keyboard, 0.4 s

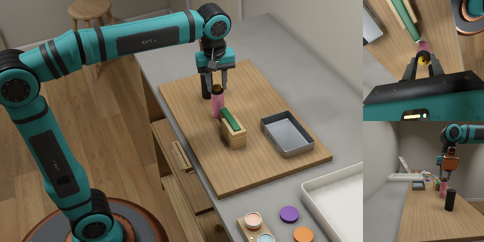R 20 884 1169, 0 100 0, -99 0 -11, 35. Camera 1033, -7 65 75, 99 10 0

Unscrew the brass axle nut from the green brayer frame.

> r1 e48 x1
